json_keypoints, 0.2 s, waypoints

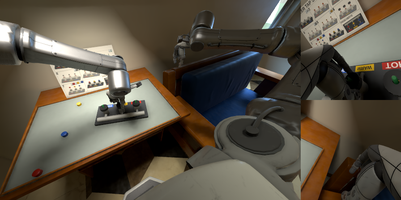R 569 -483 228, 0 0 -100, 97 -26 0, 29, tips 14 20 134, 17 82 135, 7 47 80, -11 43 71. L 548 -83 85, 0 1 -100, -98 -21 0, 21, tips 14 -23 134, 16 -75 135, 7 -47 72, -11 -44 63. Base. Camera 126 -44 503, 62 -35 -70, -49 -87 0
{"right": {"points": [568.5, -482.7, 348.3, 545.4, -476.2, 228.2, 592.2, -488.9, 228.4], "thumb": [13.5, 19.6, 133.7], "index": [16.6, 81.9, 135.1], "middle": [7.2, 46.7, 79.7], "ring": [-10.6, 43.4, 71.2]}, "left": {"points": [548.7, -84.0, 205.4, 528.2, -87.6, 85.4, 568.7, -78.8, 85.4], "thumb": [14.1, -23.3, 134.2], "index": [16.3, -75.0, 135.2], "middle": [7.2, -46.8, 71.6], "ring": [-10.6, -44.2, 63.1]}, "base": [0.0, 0.0, 0.000]}

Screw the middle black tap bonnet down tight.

{"right": {"points": [568.7, -482.6, 348.0, 545.6, -476.3, 227.9, 592.4, -489.0, 228.1], "thumb": [13.7, 18.8, 133.9], "index": [16.7, 82.0, 135.1], "middle": [7.2, 46.7, 79.8], "ring": [-10.6, 43.7, 70.6]}, "left": {"points": [549.7, -82.7, 205.6, 535.8, -79.7, 85.7, 562.2, -85.4, 85.6], "thumb": [14.1, -28.3, 133.2], "index": [16.3, -71.0, 134.2], "middle": [7.2, -46.8, 72.6], "ring": [-10.6, -43.2, 64.1]}, "base": [0.0, 0.1, 0.000]}
